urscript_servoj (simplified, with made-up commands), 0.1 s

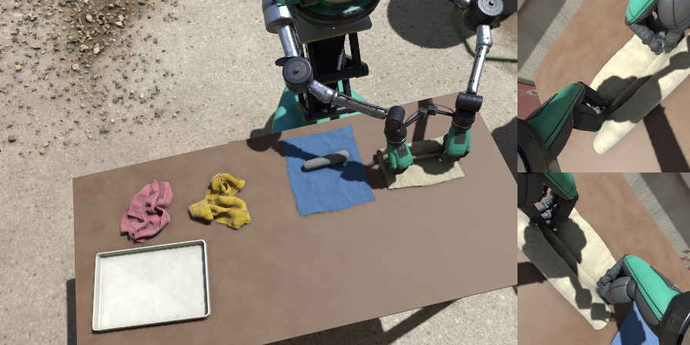R joints 81 6 -81 60 55 -69 43, 605 57 824, -20 -6 -98, 95 24 -21, 0, tips 14 39 125, 21 51 126, 4 53 125, -13 55 122, -29 56 110. L joints 80 47 -81 81 70 -60 20, 603 229 821, -21 5 -98, -94 27 21, 0, tips 16 -49 120, 22 -60 126, 4 -54 123, -13 -56 122, -29 -57 110. Torso joints 227. Base. Camera 1146 -445 2154, -42 3 -91, 21 97 -7
right: servoj([1.4143, 0.0976, -1.4195, 1.0558, 0.9516, -1.1986, 0.7514])
right: rq_move(255)
right: set_thumb([0.014, 0.039, 0.125])
right: set_index([0.021, 0.051, 0.126])
right: set_middle([0.004, 0.053, 0.125])
right: set_ring([-0.013, 0.055, 0.122])
right: set_little([-0.029, 0.056, 0.110])
left: servoj([1.3935, 0.8261, -1.4171, 1.4150, 1.2258, -1.0422, 0.3566])
left: rq_move(255)
left: set_thumb([0.016, -0.049, 0.120])
left: set_index([0.022, -0.060, 0.126])
left: set_middle([0.004, -0.054, 0.123])
left: set_ring([-0.013, -0.056, 0.122])
left: set_little([-0.029, -0.057, 0.110])
set_torso([0.227])
set_base([0.000, 0.000, 0.0000])

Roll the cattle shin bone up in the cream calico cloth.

right: servoj([1.4122, 0.0940, -1.4172, 1.0455, 0.9474, -1.1837, 0.7487])
right: rq_move(185)
right: set_thumb([0.016, 0.025, 0.124])
right: set_index([0.021, 0.069, 0.125])
right: set_middle([0.005, 0.069, 0.125])
right: set_ring([-0.013, 0.065, 0.122])
right: set_little([-0.028, 0.069, 0.110])
left: servoj([1.3926, 0.8190, -1.4164, 1.4055, 1.2202, -1.0348, 0.3558])
left: rq_move(182)
left: set_thumb([0.015, -0.023, 0.125])
left: set_index([0.021, -0.068, 0.125])
left: set_middle([0.004, -0.069, 0.125])
left: set_ring([-0.012, -0.063, 0.121])
left: set_little([-0.028, -0.065, 0.110])
set_base([0.000, 0.000, 0.0001])
